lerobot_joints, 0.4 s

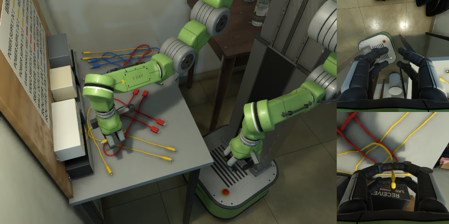R joints -11 21 30 56 128 137 52, 588 -95 70, 0 0 -100, 4 100 0, 0, tips 18 -4 128, 18 5 128, -18 10 128, -18 -9 128. L joints 1 -64 66 103 131 133 -70, 278 198 51, 0 -1 -100, 94 -35 0, 20, tips 18 18 147, 18 -18 147, -18 -18 147, -18 18 147. Torso joints 691. Base. Camera 702 426 841, -34 -53 -78, -84 54 0
{"right_j1.pos": -11.5, "right_j2.pos": 21.5, "right_j3.pos": 30.0, "right_j4.pos": 56.2, "right_j5.pos": 127.8, "right_j6.pos": 137.5, "right_j7.pos": 51.6, "right_grip.pos": 0, "right_thumb_x.pos": 17.9, "right_thumb_y.pos": -4.1, "right_thumb_z.pos": 128.4, "right_index_x.pos": 18.4, "right_index_y.pos": 4.8, "right_index_z.pos": 128.4, "right_middle_x.pos": -18.4, "right_middle_y.pos": 10.2, "right_middle_z.pos": 128.0, "right_ring_x.pos": -18.4, "right_ring_y.pos": -9.0, "right_ring_z.pos": 128.1, "left_j1.pos": 0.5, "left_j2.pos": -63.9, "left_j3.pos": 66.2, "left_j4.pos": 103.0, "left_j5.pos": 131.4, "left_j6.pos": 132.8, "left_j7.pos": -70.0, "left_grip.pos": 16, "left_thumb_x.pos": 18.4, "left_thumb_y.pos": 18.1, "left_thumb_z.pos": 146.7, "left_index_x.pos": 18.4, "left_index_y.pos": -17.6, "left_index_z.pos": 146.7, "left_middle_x.pos": -18.4, "left_middle_y.pos": -17.7, "left_middle_z.pos": 146.7, "left_ring_x.pos": -18.4, "left_ring_y.pos": 17.7, "left_ring_z.pos": 146.6, "t1.pos": 690.9, "forward.pos": 0.0, "left.pos": 0.0, "turn_left.pos": 0.0}

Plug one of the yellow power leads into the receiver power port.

{"right_j1.pos": -9.6, "right_j2.pos": 27.2, "right_j3.pos": 18.6, "right_j4.pos": 54.8, "right_j5.pos": 136.2, "right_j6.pos": 125.0, "right_j7.pos": 71.1, "right_grip.pos": 0, "right_thumb_x.pos": 18.2, "right_thumb_y.pos": 17.8, "right_thumb_z.pos": 109.1, "right_index_x.pos": 18.4, "right_index_y.pos": -26.8, "right_index_z.pos": 97.9, "right_middle_x.pos": -18.4, "right_middle_y.pos": -22.5, "right_middle_z.pos": 99.7, "right_ring_x.pos": -18.4, "right_ring_y.pos": 24.0, "right_ring_z.pos": 98.8, "left_j1.pos": 0.5, "left_j2.pos": -63.9, "left_j3.pos": 66.2, "left_j4.pos": 103.0, "left_j5.pos": 131.4, "left_j6.pos": 132.8, "left_j7.pos": -70.0, "left_grip.pos": 16, "left_thumb_x.pos": 18.4, "left_thumb_y.pos": 17.5, "left_thumb_z.pos": 146.7, "left_index_x.pos": 18.4, "left_index_y.pos": -18.3, "left_index_z.pos": 147.2, "left_middle_x.pos": -18.4, "left_middle_y.pos": -17.4, "left_middle_z.pos": 147.1, "left_ring_x.pos": -18.4, "left_ring_y.pos": 18.3, "left_ring_z.pos": 147.0, "t1.pos": 691.0, "forward.pos": 0.0, "left.pos": 0.0, "turn_left.pos": 0.0}
